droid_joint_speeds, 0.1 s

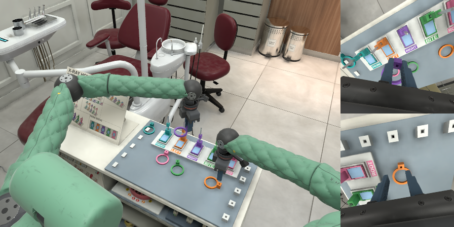R joints 110 43 -116 116 -83 73 -26, 696 -162 90, 1 0 -100, -100 -6 -1, 38. L joints 100 31 -95 96 97 -89 25, 805 51 176, 0 1 -100, -64 -76 -1, 18. Torso joints 570. Base. Camera -75 -323 1055, 68 36 -64, 48 -88 1

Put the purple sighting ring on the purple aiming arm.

[-0.01, 0.03, -0.04, 0.07, -0.11, -0.07, 0.21, 0.65, 0.05, -0.27, -0.05, -0.38, 0.06, 0.00, 1.50, 0.90, 0.017, 0.000, 0.000, 0.00]
